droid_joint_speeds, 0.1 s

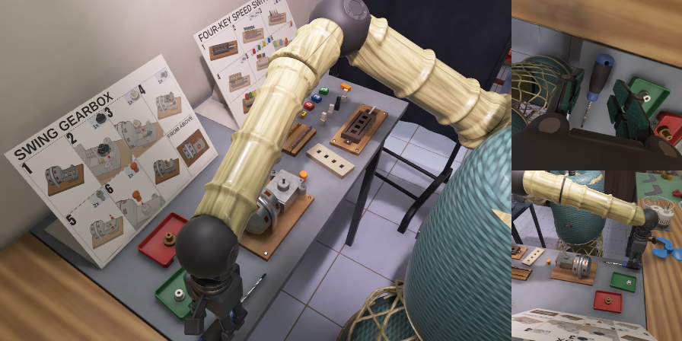R joints 122 -17 81 91 -58 -73 11, 425 427 62, 0 -1 -100, 100 0 0, 52. Torso joints 394. Camera 190 639 761, 41 -56 -72, -81 -59 0

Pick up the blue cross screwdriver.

[-0.01, -0.06, -0.05, -0.07, 0.00, 0.04, 0.06, 0.54, 0.000]
